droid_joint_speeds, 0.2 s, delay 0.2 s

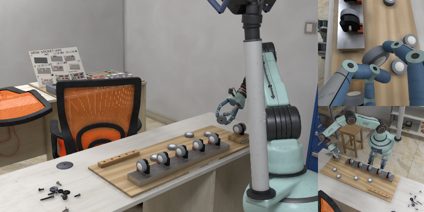R joints 47 47 73 41 88 -33, 420 -277 139, 12 70 -70, 87 -41 -26, 42, tips 0 24 114, 30 12 149, -29 12 149. Torso joints 214. Base. Camera -651 1129 748, 71 -64 -30, -67 -75 2

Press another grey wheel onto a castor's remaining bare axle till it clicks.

[-0.05, -0.05, 0.28, 0.00, 0.02, 1.28, 0.81, 0.000, 0.000, 0.000, 0.000, 0.000, 0.000, 0.000, 0.000, 0.000, 0.000, 0.000, 0.000, 0.00]
